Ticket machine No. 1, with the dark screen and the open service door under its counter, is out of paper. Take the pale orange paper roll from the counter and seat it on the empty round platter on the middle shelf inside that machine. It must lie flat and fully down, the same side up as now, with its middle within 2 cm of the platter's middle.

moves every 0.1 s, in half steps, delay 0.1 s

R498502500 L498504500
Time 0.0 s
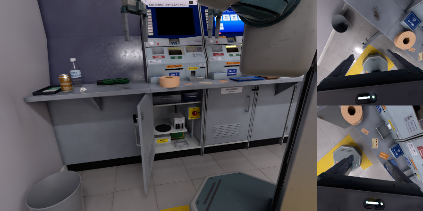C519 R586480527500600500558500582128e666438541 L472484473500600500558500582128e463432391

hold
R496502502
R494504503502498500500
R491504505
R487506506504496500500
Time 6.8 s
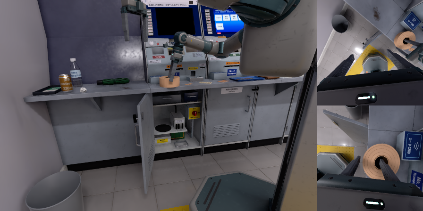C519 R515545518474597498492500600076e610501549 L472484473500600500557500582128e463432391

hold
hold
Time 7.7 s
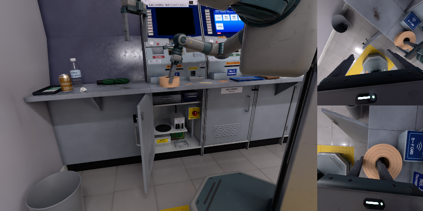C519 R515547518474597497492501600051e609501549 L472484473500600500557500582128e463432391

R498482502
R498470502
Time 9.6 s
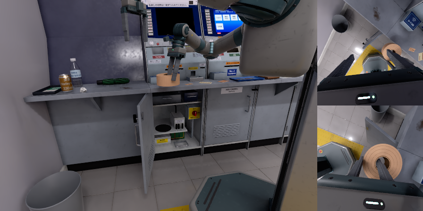C519 R515537477478597490455499589051e584500542 L472484473500600500557500582128e463432391

R486504353500464502500e393492453
R484508353498466502500e392508439
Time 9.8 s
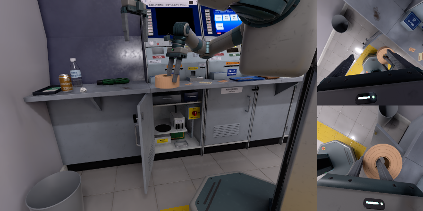C519 R514538464479597487446499584051e575499538 L472484473500600500557500582128e463432391

R480512355497468504500e397518430
R476516356495470507500e404524425
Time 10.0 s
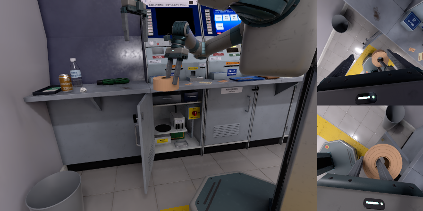C519 R512539452480597484438500578051e566500532 L472484473500600500557500582128e463432391

R470522357493474509500e412532420
R465526359493476511500e419536417
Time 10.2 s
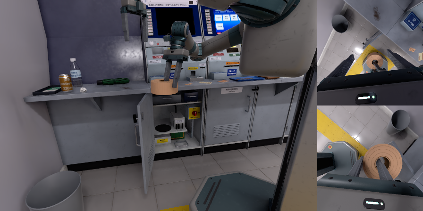C519 R510540440479596481432500573051e559503526 L472484473500600500557500582128e463432391

R459532360490482513500e431544416
R453538365486486516500
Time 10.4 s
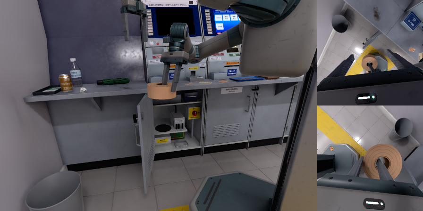C519 R507543428478595477427500569051e553506518 L472484473500600500557500582128e463432391

R444546370482492518500
R437554377480498521500
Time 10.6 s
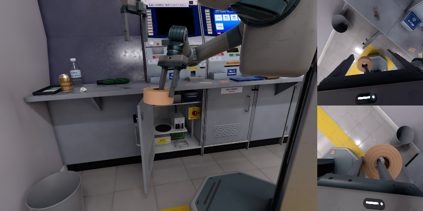C519 R503547417475592471425500566051e549511512 L472484473500600500557500582128e463432391

R428562388477506525500
R421568399473514527500e520602435
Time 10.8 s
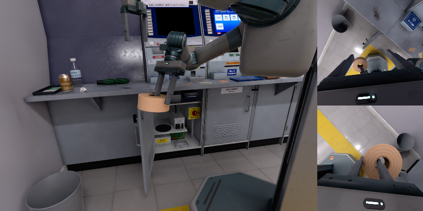C519 R497552407469589466425500567051e547517505 L472484473500600500557500582128e463432391

R421570417471520530500e534600446
R424566437473524529500e534578462
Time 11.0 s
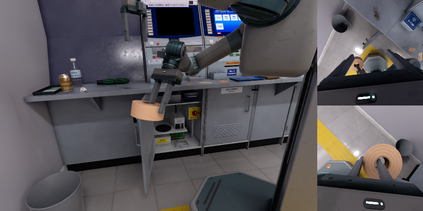C519 R490558399461583460429500570051e550526500 L472484473500600500557500582128e463432391

R434556458479522527500e531560474
R448542474483518522500e530550478
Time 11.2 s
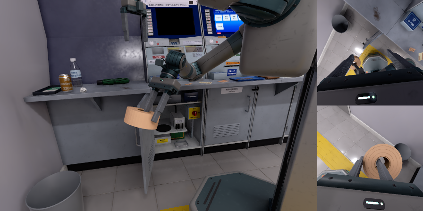C519 R485563394452577458433500575051e552531497 L472484473500600500557500582128e463432391

R468526488490512515500e525538487
R484514498495508509500e515522494
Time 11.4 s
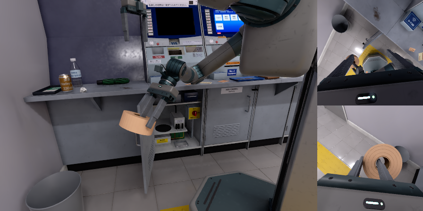C519 R481566392447573456436500577051e554535496 L472484473500600500557500582128e463432391

Re506508499
hold
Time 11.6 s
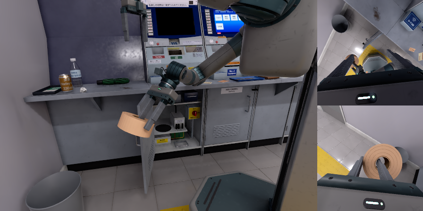C519 R481567392446572457438500578051e555536495 L472484473500600500557500582128e463432391

hold
hold
hold
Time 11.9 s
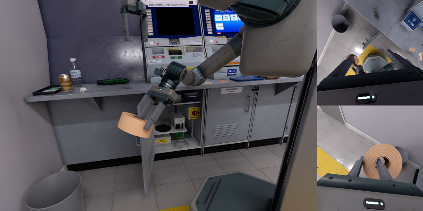C519 R481567392445572457438500578051e555536495 L472484473500600500557500582128e463432391

hold
R500496504
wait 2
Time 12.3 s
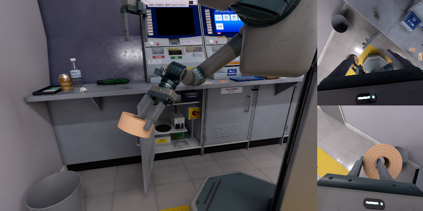C519 R481567392445572457438500578051e555536495 L472484473500600500557500582128e463432391

hold
R498500502
R498504502500500504500 L500508502
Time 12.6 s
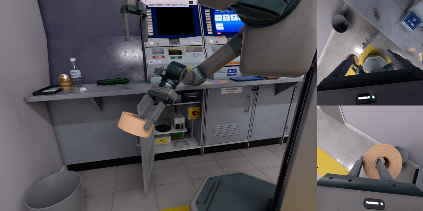C519 R481566392445572457438500578051e555536495 L472484473500600500557500582128e463432391

R500512502e502512504 L500516502e500512498
R500524504e500524504 L498528502e500524498
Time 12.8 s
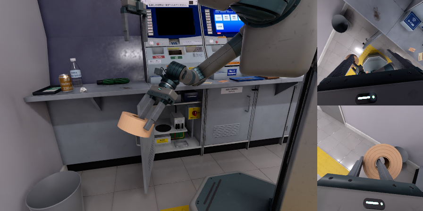C519 R480567392445572457438500578051e555537495 L472484473500600500557500582128e463432391

R500534504e498536502 L498540502e502536500
R498544502e498546502 L498548502e502544500
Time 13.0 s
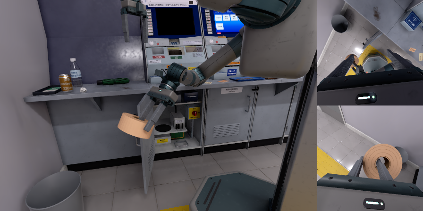C519 R481569392445571457438499578051e555539496 L472487473500600500557500582128e463435391

R500554502e500554500 L500558502e500552500
R500564502e504558500 L500568504e498560498
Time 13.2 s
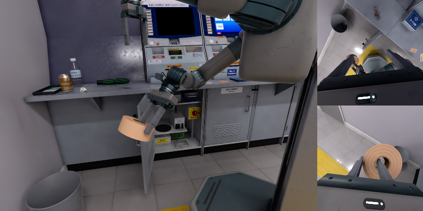C519 R481573392445571457438500578051e555544496 L471491473500600500557500582128e463439391

R500564502e504558500 L500570504e498560498
R500560502e502556502 L500564502e498556498
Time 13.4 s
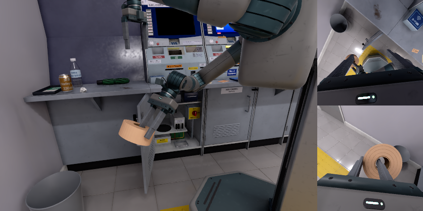C519 R481579392445571457438499578051e556549496 L472496473500600500557500582128e462445391

R500554502e500554500 L500558502e500552498
R500554502500500502500e500554502 L500556502e500552500
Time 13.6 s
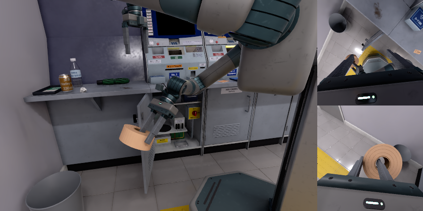C519 R481584392445571457438500578051e556553496 L472502473500600500557500582128e462449391

R500550502e500554502 L500554502e502552500
R500552502e500554500 L500556502e500554500
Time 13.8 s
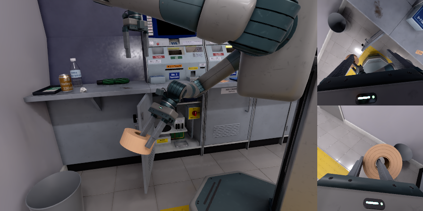C519 R481588392445571457438500578051e556558496 L472506473500600500557500582128e462454391

R500550504e500552500 L500556502e500552500
R500550502e500550500 L500554502e500550500
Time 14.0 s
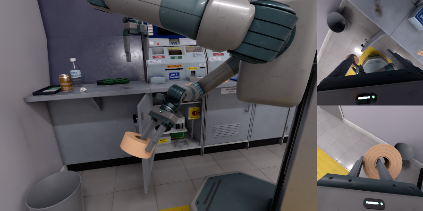C519 R481593392445571457438500578051e556562496 L472510473500600500557500582128e462458391

R498548502e500550500 L498554502e502548500
R498552502e500552500 L498556502e500550500
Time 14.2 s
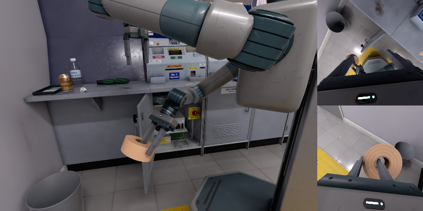C519 R481597392445571457438500578051e556566496 L472515473500600500557500582128e462463391

R500552502e500552500 L498556502e502550500
R500554502e500552500 L500558502e500552500
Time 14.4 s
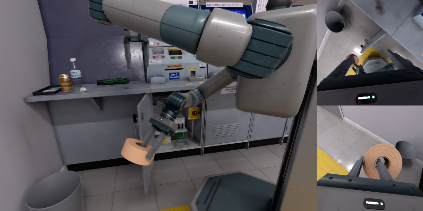C519 R480601392445571457438500578051e556571496 L472519473500600500557500582128e462467391

R500550502e500552502 L500554502e500550500
R500548502e498550500 L500552502e502550500
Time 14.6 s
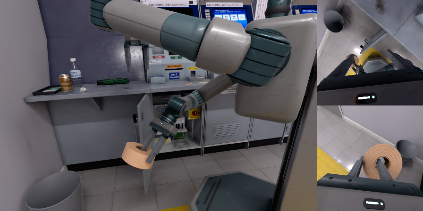C519 R481606392445571457438500578051e556575496 L472524473500600500557500582128e462471391

R500550502e498552500 L500554502e502550500
R500552502e498554500 L500558502e500552500
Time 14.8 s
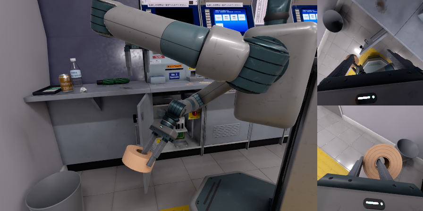C519 R481610392445571457438500578051e556580496 L472528473500600500557500582128e462476391

R500554502e500554500 L500558502e500554500
R500554502e500554500 L500558502e500552500
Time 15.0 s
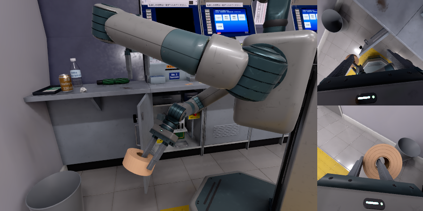C519 R481614392445571457438500578051e556584496 L472532473500600500557500582128e462480391

R500552504e500552502 L500556502e500552500
R500552502e500552502 L500556502e500552500
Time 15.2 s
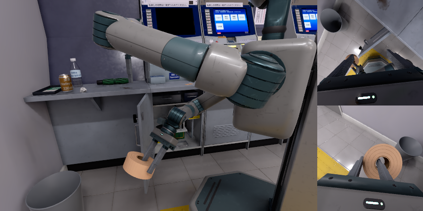C519 R481619392445571457438500578051e556589496 L472537473500600500557500582128e462485391

R498550502e500552500 L498554502e500550500
R498550502e498550500 L498554502e502550500
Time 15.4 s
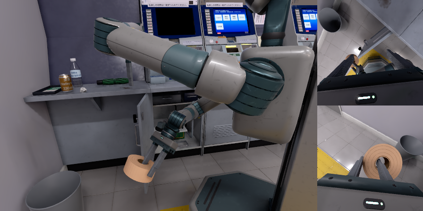C519 R481623392445571457438500578051e556593496 L472541473500600500557500582128e462489391

R500544502e496550500 L498548502e502548500
R500536502e494544503 L500540502e504542502
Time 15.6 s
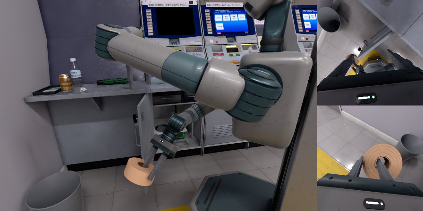C519 R480628392445571457438500578051e556597496 L471545473500600500557500582128e462493391

R500524502e496534500 L500528502e504528502
hold
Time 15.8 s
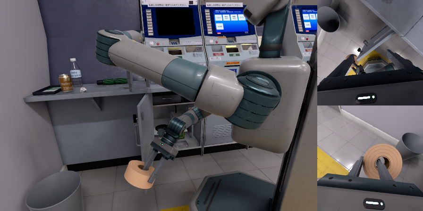C519 R481631392445571457438500578051e555601496 L471548473500600500557500582128e463496391

L500510502
hold
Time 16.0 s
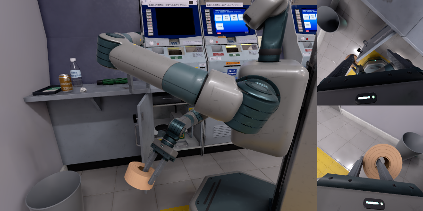C519 R481632392445571457438500578051e555601496 L472549473500600500558500582128e463497391

hold
R514500518504506498500
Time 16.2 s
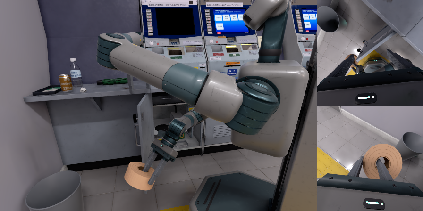C519 R481632392445571457438500578051e555602496 L472549473500600500558500582128e463497391

R529500537507514493500
R546500563511522489500
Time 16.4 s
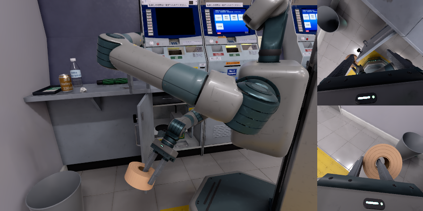C519 R482632394445572458439500579051e556601496 L472550473500600500557500582128e463497391

R558502582510530485500
R564504597512536482500e532506530
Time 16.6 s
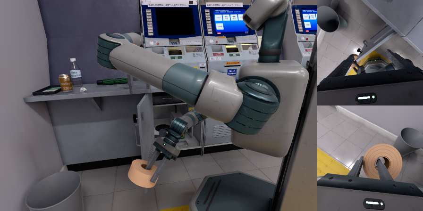C519 R486632399445576464445500583051e557601499 L472550473500600500557500582128e463497391

R566506609510540481500e536508534
R560508616510542481500e539506538
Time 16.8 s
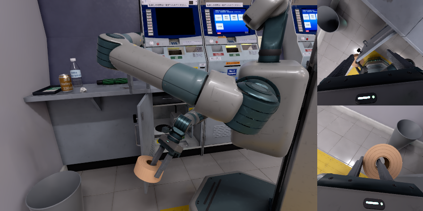C519 R491632407446579472454500589051e560602501 L472550473500600500557500582128e463497391

R553510624508544483500e546504543
R546512627506544485500e550502546
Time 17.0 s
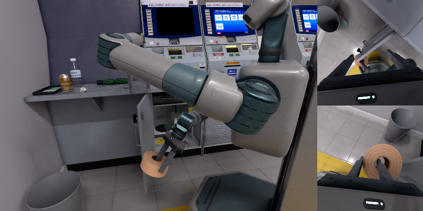C519 R496633416448583480465500594051e564603505 L472550473500600500557500582128e463497391

R540514632505546487500
R533518635503548490500
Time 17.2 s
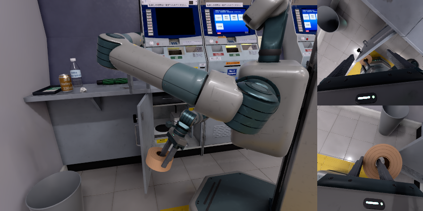C519 R500633427450586488478501597051e569603509 L472550473500600500557500582128e463497391

R525520640503548492500
R515522641503548492500e562496549
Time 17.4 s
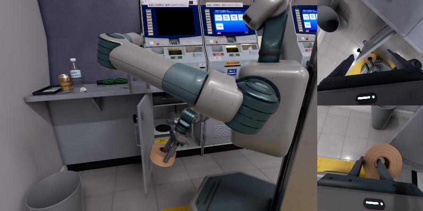C519 R502635438451587495491501600051e574603513 L472550473500600500557500582128e463497391

R509522644501548494500e564496545
R503524645502548496500e561496539
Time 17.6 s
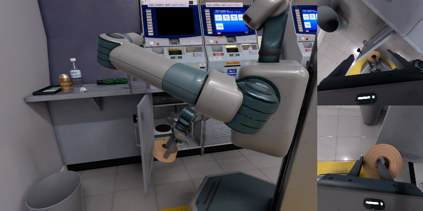C519 R503637449453588501505501600051e580603517 L472550473500600500557500582128e463497391

R500526645502550496500
R496526646502550496500
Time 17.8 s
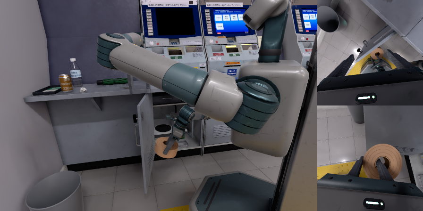C519 R504639461455589507519501598051e585602521 L472550473500600500557500582128e463497391

R492526646502548496500
R490528646502548496500
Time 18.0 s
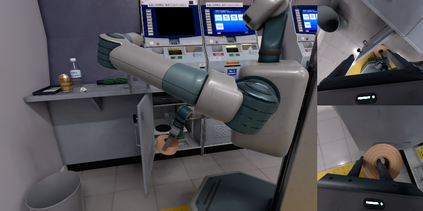C519 R503641473458590513533501595051e589601524 L472550473500600500557500582128e463497391

R490528646500548496500e529486523
R489526642499548494500e522490517
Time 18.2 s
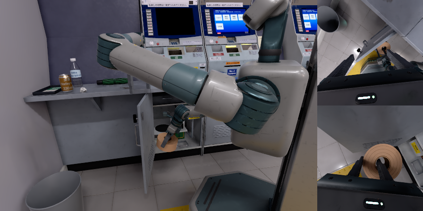C519 R502644485461590518545501589051e593600526 L472550473500600500557500582128e463497391

R490524634497544494500
R492520614497538494500
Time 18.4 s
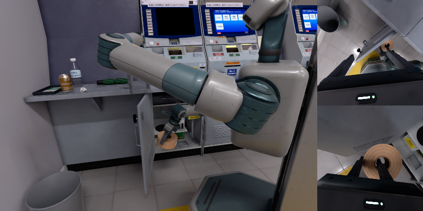C519 R501646497466591522557502582051e594599527 L472550473500600500557500582128e463497391

R495516589499530494500
R497510557
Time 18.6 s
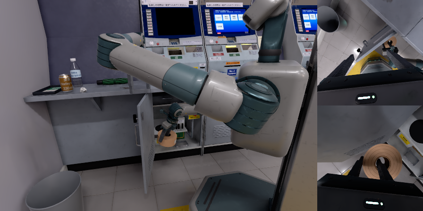C519 R500648506469592524566502575051e595598528 L472550473500600500557500582128e463497391

R499504528502508498500
R499500510
